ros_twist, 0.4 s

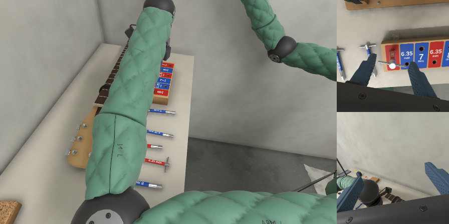R 879 211 460, 5 100 -7, 100 -6 -1, 110. L 767 359 122, 5 3 -100, 47 -88 0, 58. Camera 323 673 527, 50 -45 -74, -61 -79 8

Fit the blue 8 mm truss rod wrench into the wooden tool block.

right_twist: {linear: {x: -0.002, y: 0.000, z: 0.001}, angular: {x: 0.00, y: 0.00, z: 0.00}}
right_gripper: {position: 0.110}
left_twist: {linear: {x: -0.112, y: 0.097, z: 0.028}, angular: {x: 0.13, y: -0.17, z: 0.13}}
left_gripper: {position: 0.058}
